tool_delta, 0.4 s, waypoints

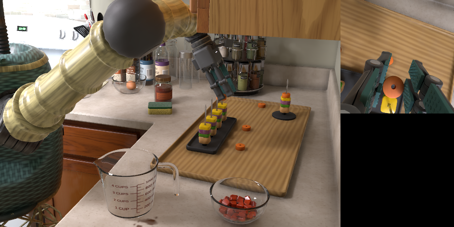R 168 374 1181, 47 87 -18, -36 0 -93, 29. Base. Camera 1490, 0 36 93, 100 0 0

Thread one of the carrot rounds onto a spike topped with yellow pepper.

R462512487500500500495 B500500500
